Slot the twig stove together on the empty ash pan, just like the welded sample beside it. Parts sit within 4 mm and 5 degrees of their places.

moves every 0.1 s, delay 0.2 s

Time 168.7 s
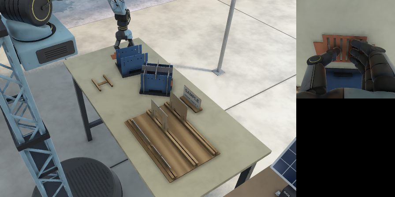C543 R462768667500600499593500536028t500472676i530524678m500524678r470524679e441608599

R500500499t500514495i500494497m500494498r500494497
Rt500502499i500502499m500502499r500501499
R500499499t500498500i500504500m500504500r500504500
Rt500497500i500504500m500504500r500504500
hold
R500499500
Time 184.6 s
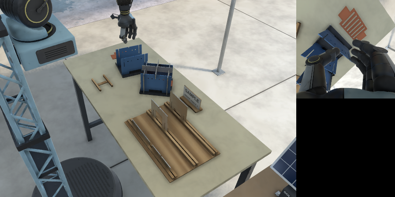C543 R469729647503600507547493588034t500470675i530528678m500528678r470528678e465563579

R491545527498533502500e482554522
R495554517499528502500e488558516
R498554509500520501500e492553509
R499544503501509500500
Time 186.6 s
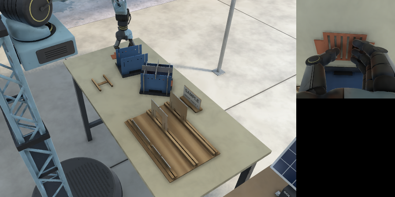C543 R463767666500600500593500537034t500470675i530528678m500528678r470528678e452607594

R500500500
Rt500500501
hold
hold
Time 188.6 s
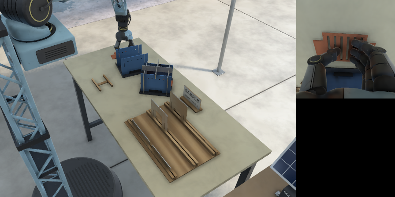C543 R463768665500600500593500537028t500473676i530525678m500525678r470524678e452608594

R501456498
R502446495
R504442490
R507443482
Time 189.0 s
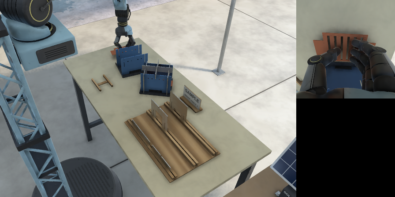C543 R463757665500600501593500537028t500474676i530525678m500525678r470525678e452596594

R511447473e515445479
R515457463e517451476
R519468454e518457474
R520482447
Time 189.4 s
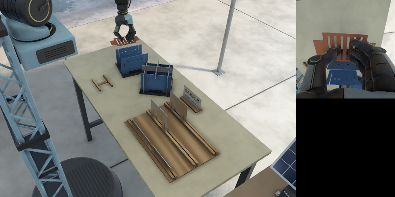C543 R466734658501600501593499537028t500474676i530525678m500525678r470525678e455572588

R521493446
R520504450
R517510458
R510515475
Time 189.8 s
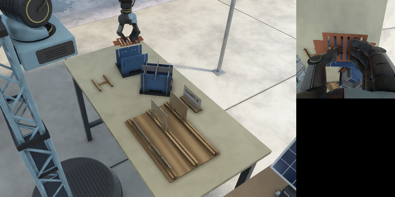C543 R474725637500600501593499537028t500474676i530525678m500525678r470525678e462557578

R504516490
R500511498
hold
hold
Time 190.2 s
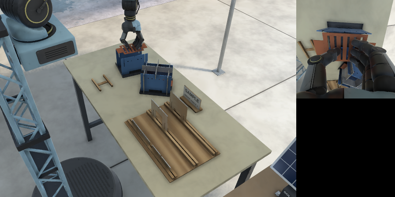C543 R479731625500600501593500537028t500474676i530525678m500525678r470525678e467558575

hold
hold
hold
R500499500
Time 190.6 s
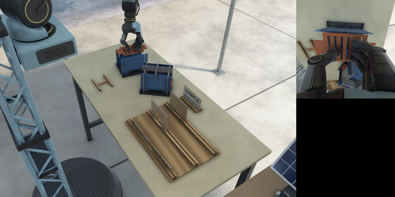C543 R479732625500600500593500537028t500474676i530525678m500525678r470525678e467559576

R500499501
hold
hold
hold
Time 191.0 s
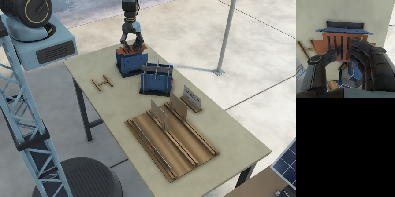C543 R479732625500600500593500537028t500474676i530525678m500525678r470525678e467559576

R499501496
R499504493
R500507494
R500509498
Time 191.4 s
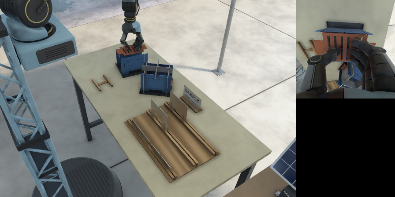C543 R479733625500600500593500537028t500474676i530525678m500525678r470525678e467559576

R499516499
R499523500
R500528501
R500530501
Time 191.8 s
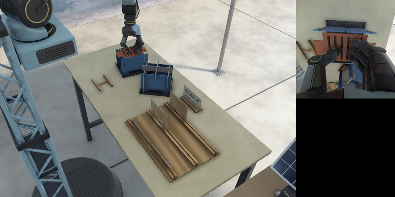C543 R478737624500600500593500537028t500474676i530525678m500525678r470525678e467563578

R500531500e500528509
R499529500e501527507
R499522500e501521505
R500515500e499514504
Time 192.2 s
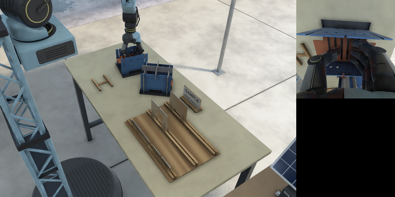C543 R478751624500600500593500537028t500474676i530525678m500525678r470525678e468575581

R500510500e499510503
R499508500e499509503
Re499504502
hold
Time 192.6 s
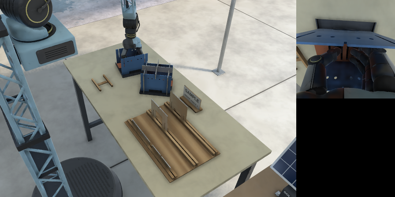C543 R478759624500600500593500537028t500474676i530525678m500525678r470525678e468582583

hold
Rt500524490i500488496m500488496r500488496
Rt500513495i500494498m500494498r500494498
Rt500501499i500501500m500501500r500501500
R500499500t500496500i500503500m500503500r500503500
Ri500503500m500503500r500503500
Rt500496500
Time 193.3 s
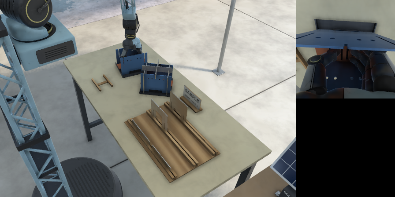C543 R478759625500600500593500537028t500474676i530525678m500525678r470525678e468583583

Rt500498500
hold
R500499500
R500497499
R500489499
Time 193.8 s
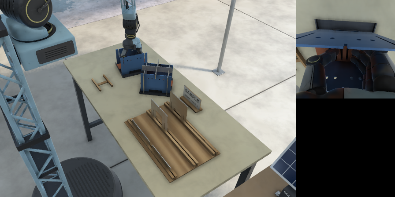C543 R478759625500600500593500537035t500470676i530528678m500528678r470528678e468583583

R500478500
R500460500e499464491
R500446499e499452486
R502437497e500446480
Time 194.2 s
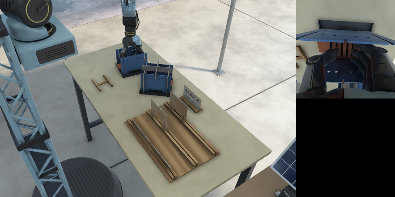C543 R478753625500600500593500537035t500470676i530528678m500528678r470528678e467578583

R505439491e502447475
R516456473499500500500e510458471
R527475454499499500500e520471467
R534491442500498500500e526482466
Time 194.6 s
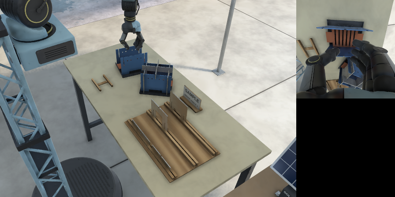C543 R480727622501600501593499537035t500470676i530528678m500528678r470528678e467556575

R535498441500497499500e527488467
R534500441500497499500e527492467
R534500442500497499500
R534500441500497499500
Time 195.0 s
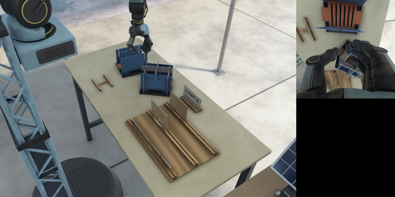C543 R494724598502600501592498540035t500470676i530528678m500528678r470528678e476547562

R534500441500497499500
R534500441500497499500
R534500441500497499500
R534500442500497499500
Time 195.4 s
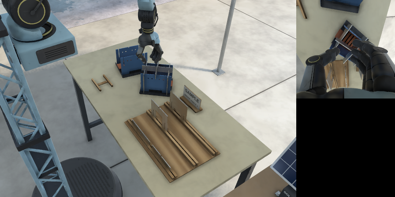C543 R508724574504600502590496544035t500470676i530528678m500528678r470528678e486544547

R534500441500497499500
R534500442501497499500
R534501442501497499500
R533501442500497499500
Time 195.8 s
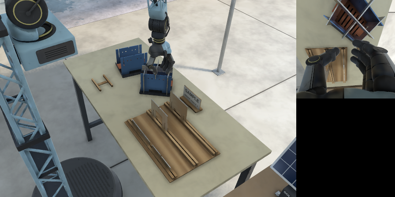C543 R523724549505600503587495548035t500470676i530528678m500528678r470528678e497543528

R533502444500497499500
R532504446
R531508446501499499500
R523516461
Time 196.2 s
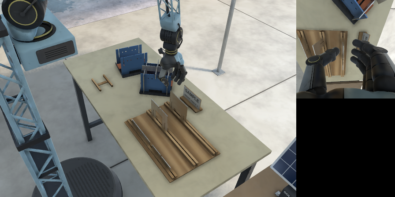C543 R537724525506600504585493552035t500470676i530528678m500528678r470528678e506544504

R512522478500500500500
R504516494
R501506499
hold
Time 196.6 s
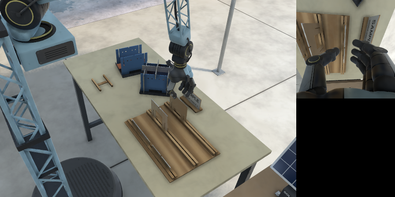C543 R545732510505600504585493553035t500470676i530528678m500528678r470528678e511552486

hold
R499507500t500502500i500498500m500499500r500498500
R498514501500500499500t500505500i500495500m500495500r500495500
R498518500t500505500i500495500r500495500
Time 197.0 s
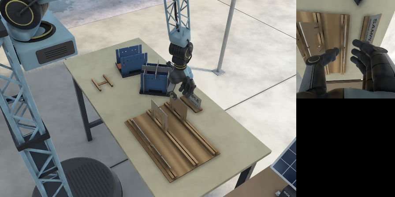C543 R545732510506600504585493553035t500470676i530528678m500528678r470528678e512553486

R500517501t500505500i500495500m500495500r500495500
R500517500t500505500i500495500m500495500r500495500
R500515500t500505500i500495500m500495500r500495500
R500509500t500505500i500495500m500495500r500495500
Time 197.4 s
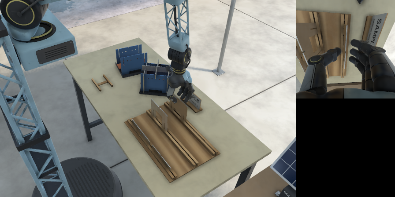C543 R545740510507600504585492553024t500475676i530522678m500523678r470522678e514558490

Rt500505500i500495500m500495500r500495500
R500500500t500505500i500495500m500495500r500495500
Rt500505500i500495500m500495500r500494500
Rt500505500i500495500m500495500r500494500
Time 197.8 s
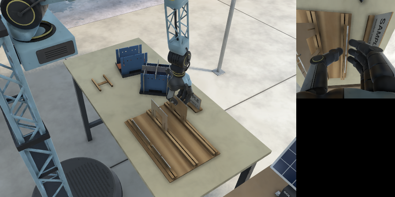C543 R545743510507600504585492553013t500481676i530517678m500517678r470516678e515562492

Rt500505500i500495500m500495500r500494500
Rt500505500i500495500m500495500r500494500
Rt500505500i500495500m500495500
Rt500509496i500496498m500496498r500495497
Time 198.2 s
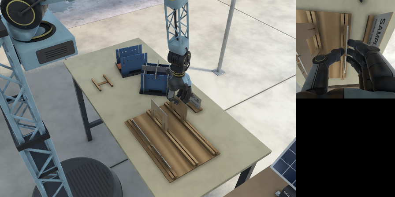C543 R545743510507600504585492553002t500486676i530511678m500511678r470510679e515562492

Rt500518491i500492496m500492496r500490495
Rt500525485i500488493m500488493r500486492
Rt500524486m500488494r500486493
Rt500524487i500486494m500487494r500485493
hold
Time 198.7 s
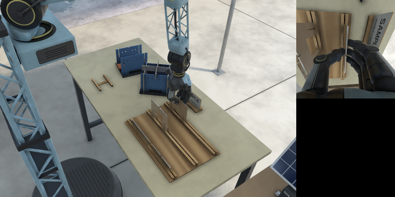C543 R545743510507600504585492553000t500488675i530509678m500509678r470509678e515562492

hold
hold
hold
R500498499
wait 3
